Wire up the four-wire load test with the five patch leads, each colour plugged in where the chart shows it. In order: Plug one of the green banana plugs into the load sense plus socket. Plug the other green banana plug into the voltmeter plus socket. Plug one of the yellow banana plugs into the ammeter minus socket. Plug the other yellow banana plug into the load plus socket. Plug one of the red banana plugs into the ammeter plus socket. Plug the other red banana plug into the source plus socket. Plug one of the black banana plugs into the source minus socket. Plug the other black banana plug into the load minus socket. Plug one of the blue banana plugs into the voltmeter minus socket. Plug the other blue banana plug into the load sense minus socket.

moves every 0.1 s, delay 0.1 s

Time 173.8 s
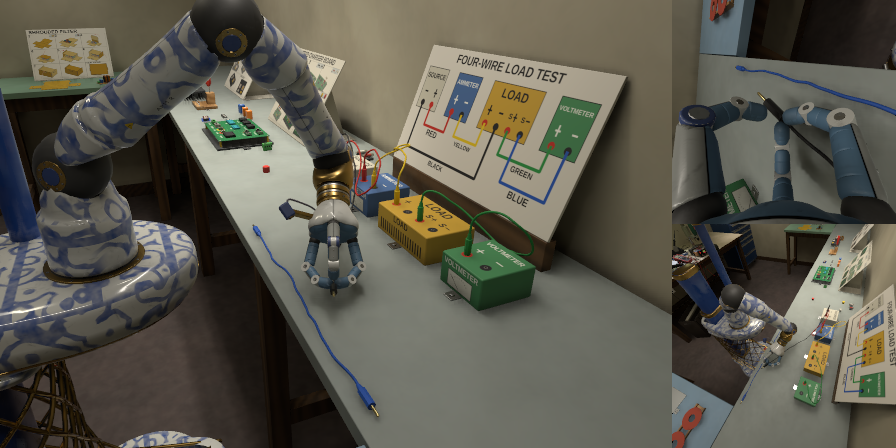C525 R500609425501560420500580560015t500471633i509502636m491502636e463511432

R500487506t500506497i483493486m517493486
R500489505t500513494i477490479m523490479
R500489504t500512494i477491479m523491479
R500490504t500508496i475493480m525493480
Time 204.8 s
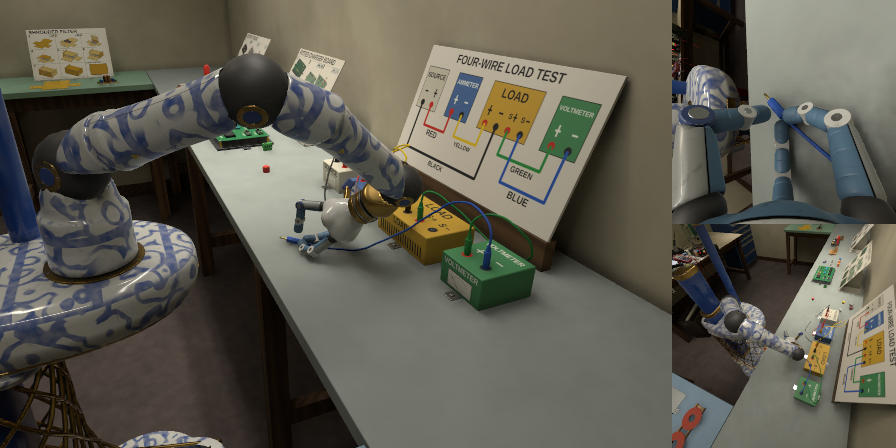C525 R484616477428560534555580475015t500472635i509501637m491501637e473531420

R500500500t500498499
R500499500t500501497
R500496500t500503497
R500493500t500504498
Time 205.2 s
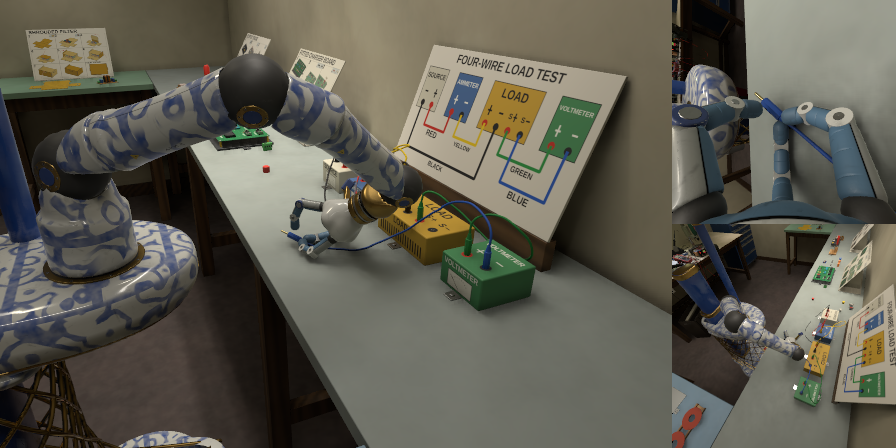C525 R484616477428560534555580474018t500466635i509501635m491501635e473531420

R501490500t500504499
R501488500
R502488499m505500497
R504487499
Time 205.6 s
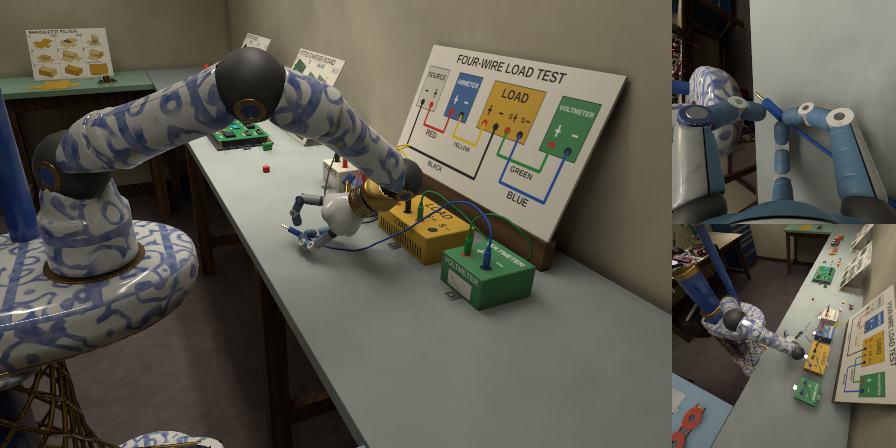C525 R484613477428561534555580474015t500471632i509502635m491502636e472528420

R505487499
R505486499
R506486498t500498501i493499495m508499495
R506487499t500503499i486495489m514495489
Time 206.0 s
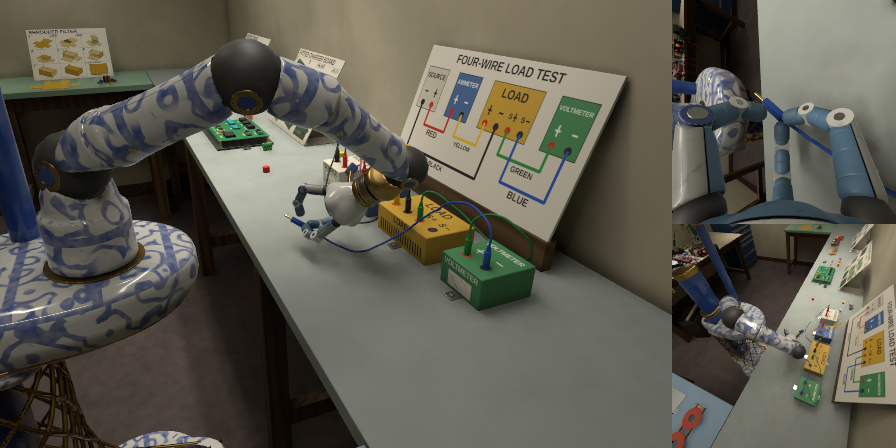C525 R485608477428560534555580474015t500471632i509502635m491502635e471526420

R505488499t500509496i480491482m520491482
R504489499t500513494i477490478m523490478
R504490499t500509496i477493480m523493480
R503491499t500509497i474492480m526493480
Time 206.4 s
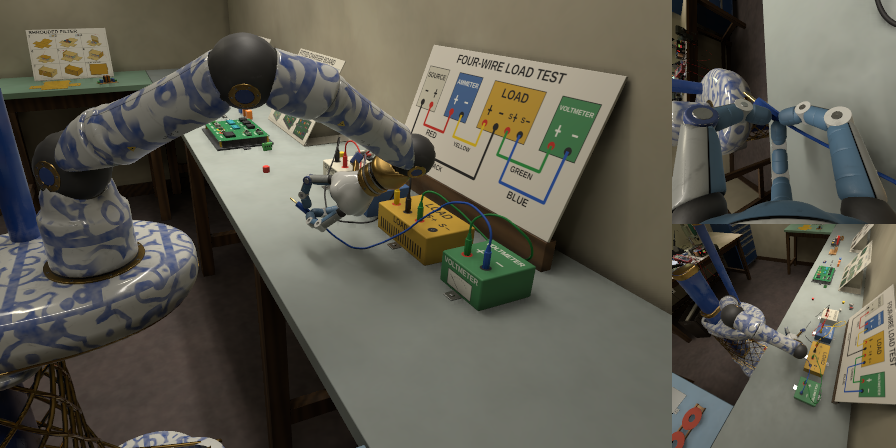C525 R488602476428561534555580474010t500479629i508497633m492497633e470524421

R502494499t500505499
hold
Rt500506498i474494478m526494478
hold
